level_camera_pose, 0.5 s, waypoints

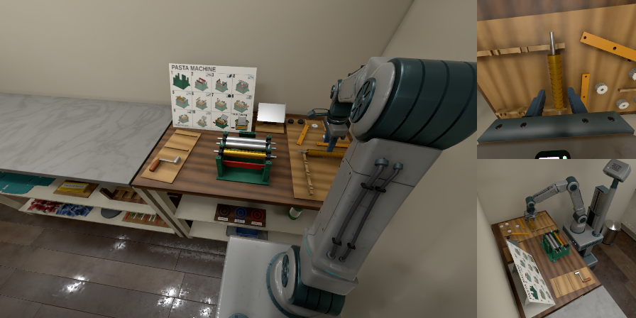R 369 454 474, 17 99 -2, 13 0 99, 44. Base. Camera 538, 0 75 66, 100 0 0
R592613368517599498513500599044 B500500500

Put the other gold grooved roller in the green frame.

R595625368517598498513500599044
